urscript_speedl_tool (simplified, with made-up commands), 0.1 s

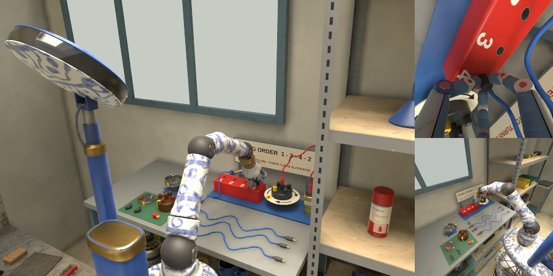R 192 777 1420, 26 85 46, 43 -53 73, 20, tips 0 -14 145, 18 8 146, -19 9 147. Base. Camera 879, -2 36 93, 100 5 0

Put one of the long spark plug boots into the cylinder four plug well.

speedl(in_tool([0.008, 0.001, -0.138, 0.00, 0.00, 0.00]), a=5)
rq_move(212)
set_thumb([0.000, -0.034, 0.006])
set_index([0.018, 0.012, 0.003])
set_middle([-0.015, 0.013, 0.004])
set_base([0.000, 0.000, 0.00])
